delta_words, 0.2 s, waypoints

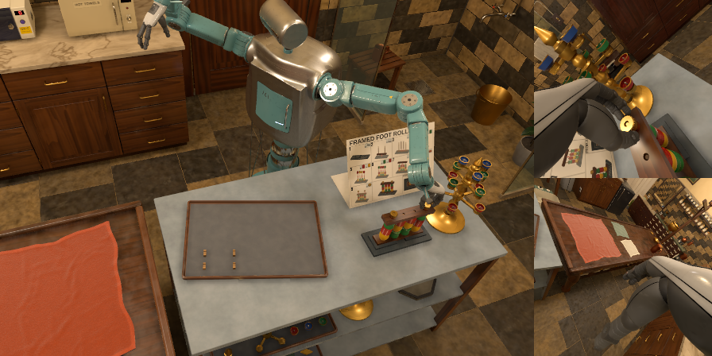R -362 967 1536, 0 100 0, -65 0 -76, 96, tips 15 -12 123, 21 106 124, 4 106 125. L 696 1286 1040, 0 100 -1, -92 -1 -39, 31, tips 15 -24 124, 24 -69 126, 6 -69 125. Base. Camera 2281, 5 75 66, 100 -7 0

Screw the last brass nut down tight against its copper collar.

R right 0 L down 1 away 1 ccw 10 close 1t500500500i500500500m500500500 B500500500
